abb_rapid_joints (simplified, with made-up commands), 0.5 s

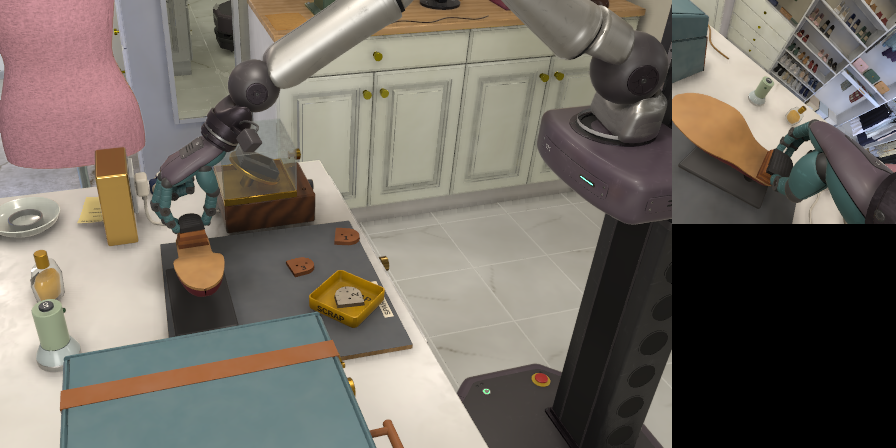R joints 12 59 9 64 -5 21 -6, 767 -54 140, 0 0 -100, 100 1 0, 31, tips 14 24 124, 25 70 125, 7 70 125, -10 40 59, -21 40 54. Torso joints 759. Camera 815 889 734, -25 -80 -54, -96 28 2
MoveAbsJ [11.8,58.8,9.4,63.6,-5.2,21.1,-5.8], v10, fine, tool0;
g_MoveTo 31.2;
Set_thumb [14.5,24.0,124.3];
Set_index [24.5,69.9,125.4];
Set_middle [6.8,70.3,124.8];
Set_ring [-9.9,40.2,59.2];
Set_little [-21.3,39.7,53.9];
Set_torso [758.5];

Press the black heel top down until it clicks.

MoveAbsJ [11.0,60.0,8.4,63.4,-5.1,20.1,-4.6], v20, fine, tool0;
g_MoveTo 16.3;
Set_thumb [18.0,53.6,114.3];
Set_index [22.0,52.6,120.6];
Set_middle [6.1,56.6,120.0];
Set_ring [-9.9,41.6,56.5];
Set_little [-21.6,41.6,50.9];
